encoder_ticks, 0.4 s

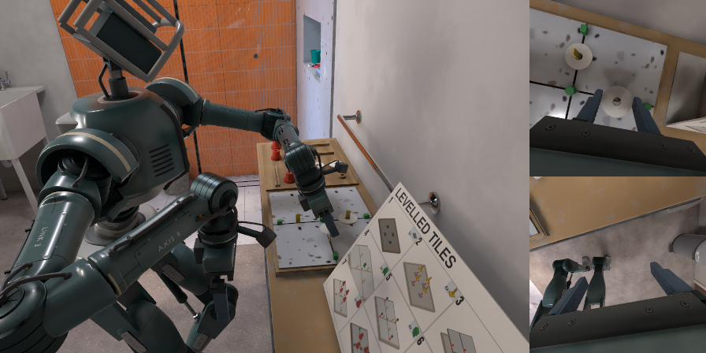R joints 65 75 -59 134 90 -99 48, 319 -286 128, -1 0 -100, 16 -99 0, 110. L joints 75 15 -82 92 53 -93 86, 517 19 74, 38 8 -92, 20 -98 0, 53. Torso joints 366. Base. Camera 494 -786 635, -16 87 -46, 99 15 -5
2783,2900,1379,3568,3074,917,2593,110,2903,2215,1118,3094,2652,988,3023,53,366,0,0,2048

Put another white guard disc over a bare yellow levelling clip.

2783,2900,1379,3568,3074,918,2592,110,2895,2215,1113,3092,2644,995,3024,43,366,0,0,2048
